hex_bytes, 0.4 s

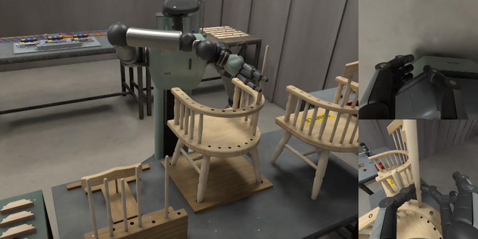R 324 429 1132, 91 37 -16, -17 0 -99, 7, tips 0 -14 145, 23 78 145, 0 11 146, -23 78 145. L 268 1354 1842, -2 100 -1, 13 0 -99, 20, tips 0 20 145, 23 -18 146, 0 -18 146, -23 -18 146. Base. Camera 1566, 1 48 88, 100 -3 0

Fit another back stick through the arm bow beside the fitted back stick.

72D7FF85B800800800FFF800800800800800800800800800800800800800800800800800800D6B800800800800800800800800800800800800800800800
